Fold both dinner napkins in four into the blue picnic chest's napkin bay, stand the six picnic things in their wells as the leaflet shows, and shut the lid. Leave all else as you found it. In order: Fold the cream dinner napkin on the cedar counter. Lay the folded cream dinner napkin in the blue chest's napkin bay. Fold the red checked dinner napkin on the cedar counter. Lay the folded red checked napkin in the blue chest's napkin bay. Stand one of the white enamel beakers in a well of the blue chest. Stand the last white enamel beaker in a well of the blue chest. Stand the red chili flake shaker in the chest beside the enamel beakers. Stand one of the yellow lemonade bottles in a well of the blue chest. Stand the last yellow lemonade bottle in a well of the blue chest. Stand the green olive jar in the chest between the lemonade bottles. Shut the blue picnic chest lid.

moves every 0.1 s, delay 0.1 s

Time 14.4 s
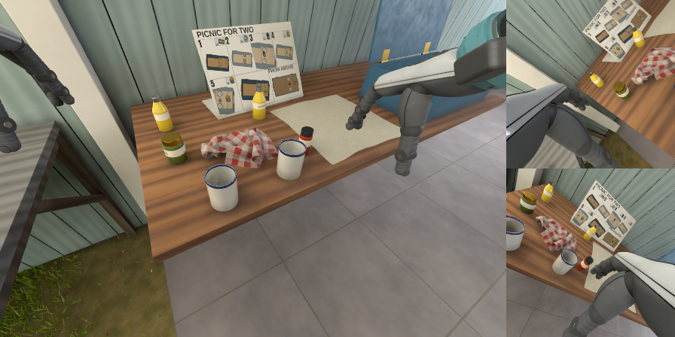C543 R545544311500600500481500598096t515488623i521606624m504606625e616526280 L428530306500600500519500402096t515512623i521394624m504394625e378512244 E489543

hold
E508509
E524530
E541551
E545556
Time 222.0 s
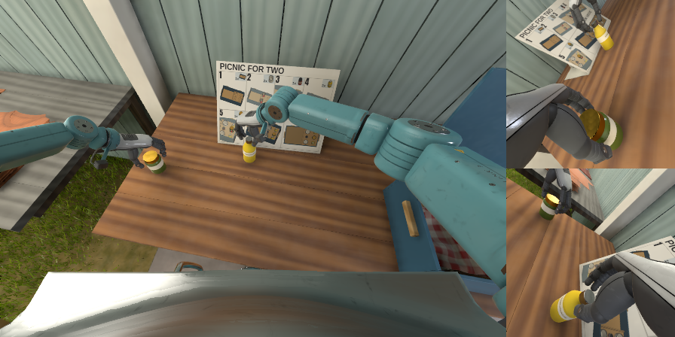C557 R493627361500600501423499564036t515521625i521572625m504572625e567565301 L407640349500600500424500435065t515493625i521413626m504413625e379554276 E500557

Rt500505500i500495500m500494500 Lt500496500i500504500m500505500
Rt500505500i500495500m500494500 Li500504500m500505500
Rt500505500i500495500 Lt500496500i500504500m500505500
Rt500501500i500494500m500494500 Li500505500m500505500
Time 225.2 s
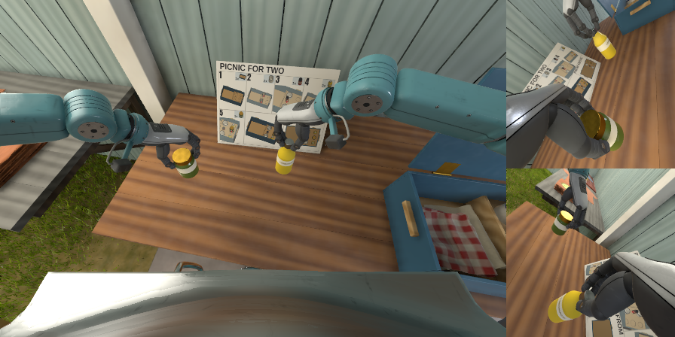C557 R521592327500600501420499559016t515528625i522557625m503560626e606550288 L453605324499600500419500441049t515486624i521422625m503423625e375531275 E500557

R521483475i499494498m501493497 L534483481
R514488483 L523488487
R506494491499499500500 L511494494
hold
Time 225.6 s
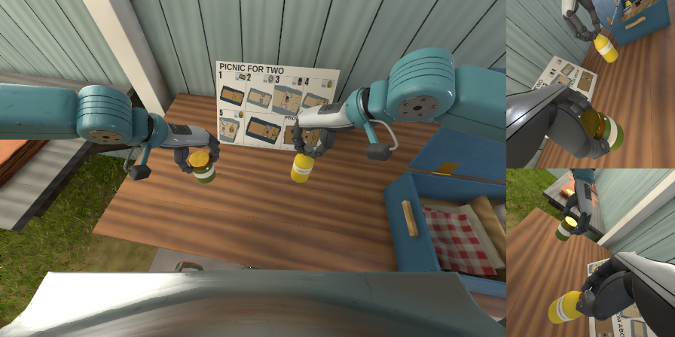C557 R528586317500600500419500558016t515528625i521557625m504560626e616545279 L466598317500600500418500443049t515486624i521422625m503423625e380529281 E500557

L500500500
hold
hold
B499497500
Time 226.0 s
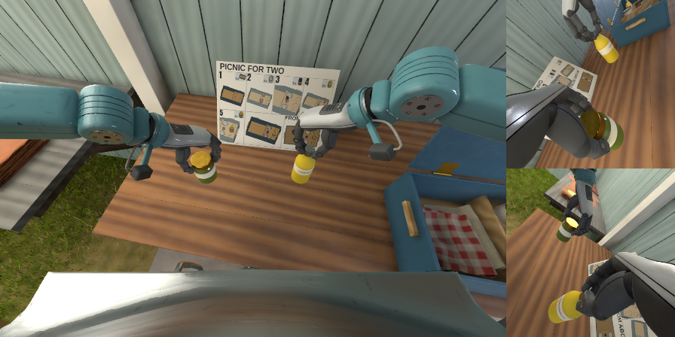C557 R528586317500600500418500558016t515528625i521557625m504560626e616545279 L466598317500600500418500443049t515486624i521422625m503423625e380529281 E500557

B497492501
Lt499487498m501505499 B494486502
B492480503
B490474504
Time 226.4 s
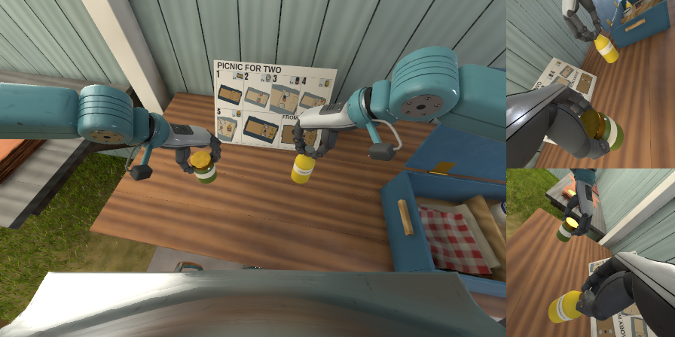C557 R529586317500600499418500558016t515528625i521557625m504560626e616545279 L466599317500600500418500443049t515486624i521422625m504423625e379529282 E500557

B488469504
B485464505
B483459506
B482454506
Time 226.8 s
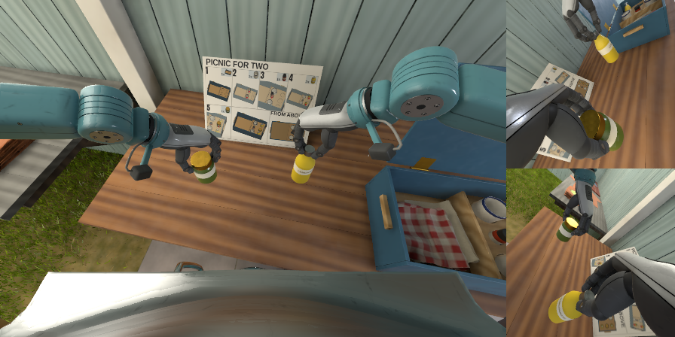C557 R529586317500600499418500558016t515528625i521557625m504560626e615545279 L466599317500600500418500443049t514486624i521422625m504422625e378529282 E500557

B481450506
Rm501492496 B479447507
B477444508
B476440508
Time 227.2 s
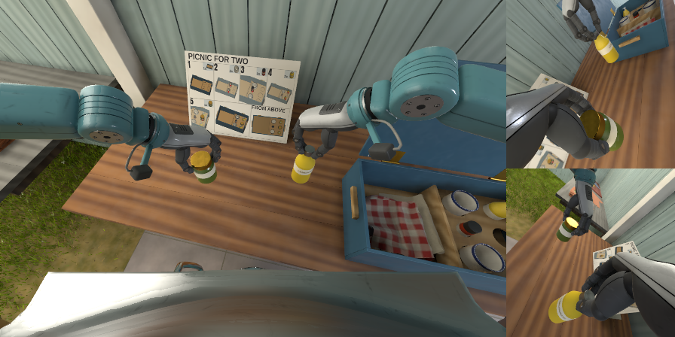C557 R528586317500600499418500558016t515528625i521557625m504560626e614545279 L466599317500600500418500443049t514486624i521422625m504422625e377529283 E500557

B476438509
Lt501488499 B475436509
B474434509
B474433509
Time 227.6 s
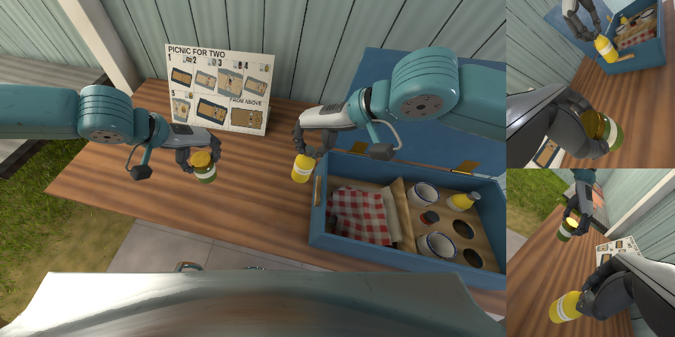C557 R528586317500600499418500558016t515528625i521557625m505560625e613545279 L466599317500600500418500443049t514486624i521422625m504422625e377529283 E500557

B474432509
B473432509
B473433509
B474434509
